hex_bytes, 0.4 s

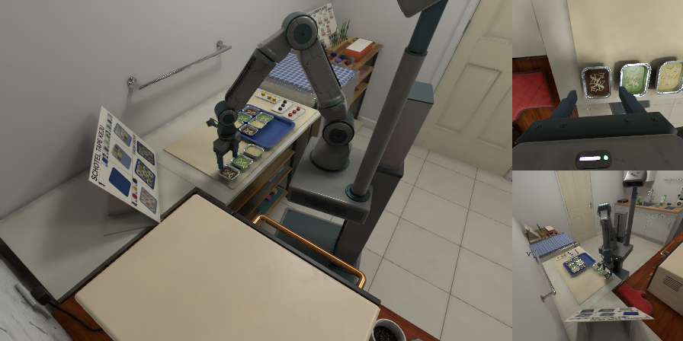R -87 778 873, 0 100 0, 57 0 82, 79. Base. Camera 872, 2 69 73, 100 -3 0

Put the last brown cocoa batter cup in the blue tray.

8057FA8AF7FA80081D48A800800800
